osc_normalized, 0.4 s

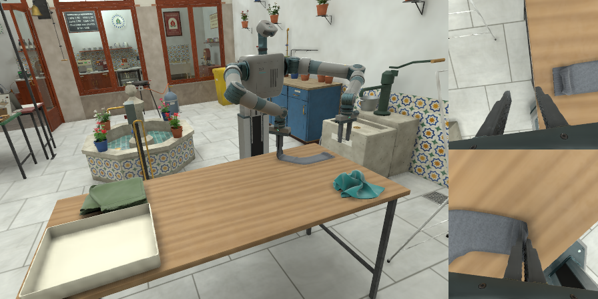R 446 -105 43, -1 0 -100, -83 -56 1, 5. L 591 276 93, 0 0 -100, 0 -100 0, 50. Base. Camera 1775 -960 728, -87 31 -39, 37 93 -7

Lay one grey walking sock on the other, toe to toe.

[0.083, 0.058, 0.087, -0.071, 0.120, -0.001, 0.96, 0.000, 0.000, 0.000, 0.000, 0.000, 0.000, 0.21, 0.000, 0.000, 0.000]
